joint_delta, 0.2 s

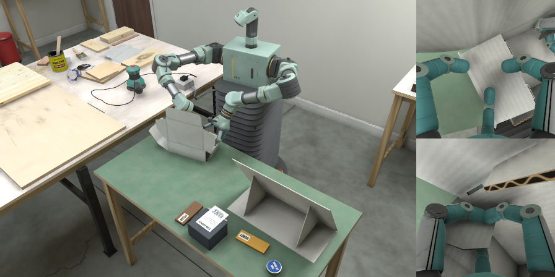R joints 101 24 -121 96 -123 72 117, 577 -135 10, 31 -6 -95, -47 86 -21, 1, tips 0 -8 127, 4 2 127, -12 -3 136. L joints 109 26 -120 119 -141 61 13, 538 49 94, 54 -26 -80, 7 -93 35, 50, tips 0 33 134, 29 -17 134, -32 -11 134. Torso joints 282. Base. Camera 1721 837 1236, -65 -44 -62, -53 85 -4

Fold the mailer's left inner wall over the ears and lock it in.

R487496495485509501494511t500511493i485493486m535490465 L490503499507475505520535t500506507i507496509m458488506 T499 B500500500
